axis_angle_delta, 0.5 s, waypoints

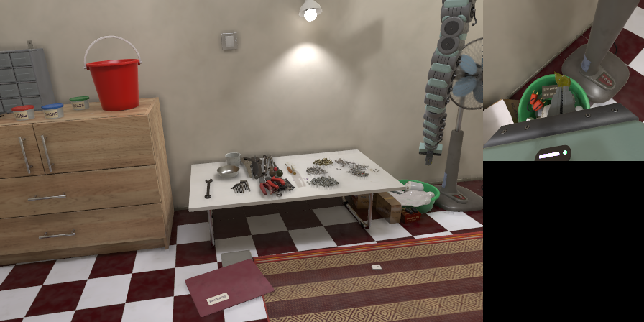R 399 -136 269, 46 -27 -85, -51 -86 0, 2. Base. Camera -1484 1060 1065, 94 -6 -34, -9 -99 -6

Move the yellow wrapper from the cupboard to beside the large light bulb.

position: 0.0 0.0 -9.1; rotation: 0.06 -0.01 -1.00 0.1; gripper: 0.0
